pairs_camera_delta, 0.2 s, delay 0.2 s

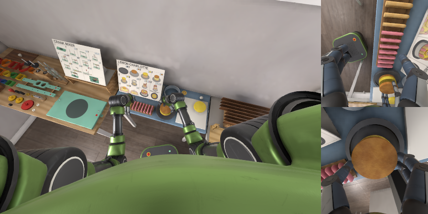R 48 3 940, 0 42 91, 86 46 -21, 97, tips 0 -58 146, 12 57 146, -12 56 147. L -227 -1 870, 0 42 91, 29 -87 40, 116, tips 0 67 145, 12 -66 146, -12 -66 146. Base. Camera 933, 0 -42 -91

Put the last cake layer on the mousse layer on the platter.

R: position x=+0 y=+2 z=+3 rotation rx=+0.0 ry=-0.2 rz=+0.0 grip=-15 thumb thumb_x=+0 thumb_y=+2 thumb_z=+0 index index_x=+0 index_y=-3 index_z=+1 middle middle_x=+0 middle_y=-2 middle_z=+0 | L: position x=+0 y=+0 z=+0 grip=+1 thumb thumb_x=+0 thumb_y=+0 thumb_z=+0 index index_x=+0 index_y=+0 index_z=+0 middle middle_x=+0 middle_y=+0 middle_z=+0 | base forward=+0 left=+0 turn_left=+0.0
